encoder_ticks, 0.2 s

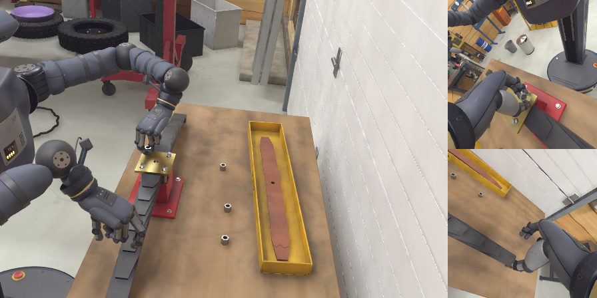R joints 96 70 -73 121 -105 85 -129, 493 -287 200, 0 0 -100, 100 0 0, 61, tips 15 9 125, 24 85 126, 6 85 126, -10 40 66, -22 39 60. L joints 97 47 -88 97 130 -83 -70, 455 147 148, 1 0 -100, 51 86 1, 11, tips 15 -33 124, 23 -61 125, 6 -57 124, -10 -43 56, -22 -42 51. Torso joints 595. Base. Camera 731 -982 892, -4 85 -53, 99 10 8
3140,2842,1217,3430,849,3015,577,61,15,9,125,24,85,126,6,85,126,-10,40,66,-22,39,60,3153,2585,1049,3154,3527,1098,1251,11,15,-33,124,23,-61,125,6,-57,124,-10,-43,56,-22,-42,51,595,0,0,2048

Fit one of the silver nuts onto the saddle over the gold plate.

3140,2843,1217,3430,850,3015,577,61,15,9,125,24,85,126,6,85,126,-10,40,66,-21,39,59,3156,2479,1036,3053,3555,910,974,0,17,-50,119,22,-51,121,6,-51,122,-11,-43,56,-21,-41,52,595,0,0,2048
